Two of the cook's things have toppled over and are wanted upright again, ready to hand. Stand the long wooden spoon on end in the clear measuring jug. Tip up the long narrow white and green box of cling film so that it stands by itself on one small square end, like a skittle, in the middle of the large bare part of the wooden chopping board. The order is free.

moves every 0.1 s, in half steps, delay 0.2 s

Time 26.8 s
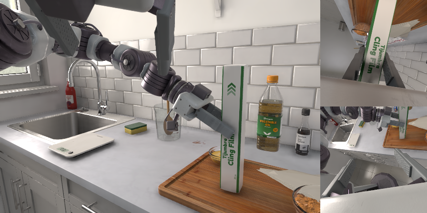C512 R490501319502559581596522482104e509478208 L546545372574550455552500586043e441487435

L499498498
hold
hold
L496498498
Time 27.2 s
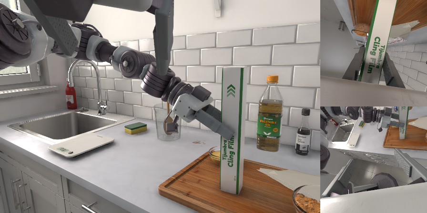C512 R490501319502559581596522482104e509478208 L545545372574550455552500586043e442488435

hold
hold
L496498498500500500533
hold
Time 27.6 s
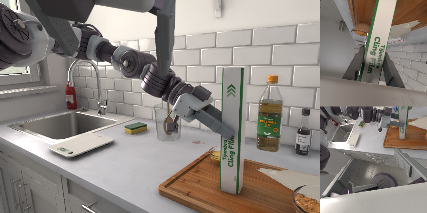C512 R490501319502559581596522482104e509478208 L546545372574550455552500586043e441488435

hold
hold
hold
L499498498
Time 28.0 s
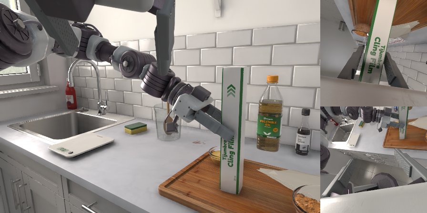C512 R490501319502559581596522482104e509478208 L545545372574550455552500586057e441488435

hold
hold
hold
hold
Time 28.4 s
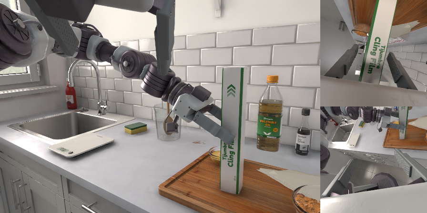C512 R490501319502559581596522482104e509478208 L545545372574550455552500586076e441488435

hold
L490492503500502500504
L477484510
L458470521500500500500
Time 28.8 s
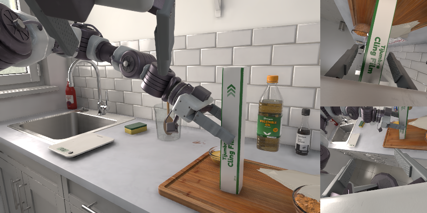C512 R490501319502559581596522482104e509478208 L545545372574550455552500586076e441488435

L441462532
L433454538
L432452539
L441458532
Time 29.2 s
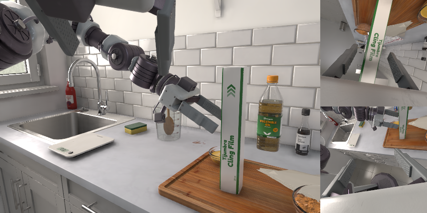C512 R490501319502559581596522482104e509478208 L536539377574550455552500585080e435473434

L454468525
L468480517
L482488509
L491494504
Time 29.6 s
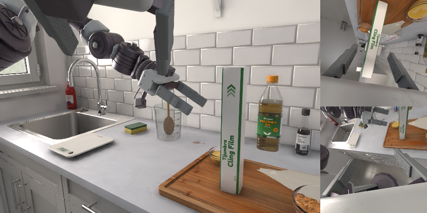C512 R490501319502558581596522482104e509478208 L525531384574550455552500585080e424456428

hold
hold
hold
hold
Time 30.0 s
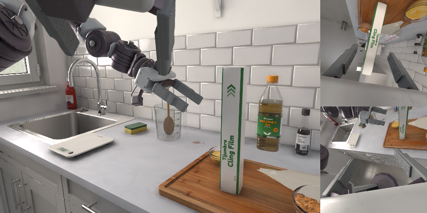C512 R490501319502559581596522482104e509478208 L523530385574550455552500585080e422454427

hold
hold
hold
hold
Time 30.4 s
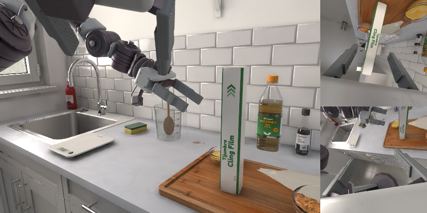C512 R490501319502559581596522482104e509478208 L523530385574550455552500585080e422454427

hold
hold
hold
hold
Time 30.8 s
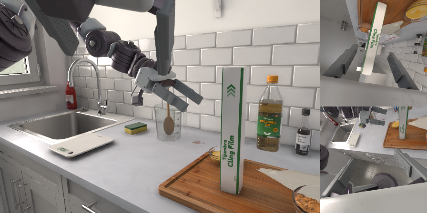C512 R490501319502559581596522482104e509478208 L523530385574550455552500585080e422454427

done
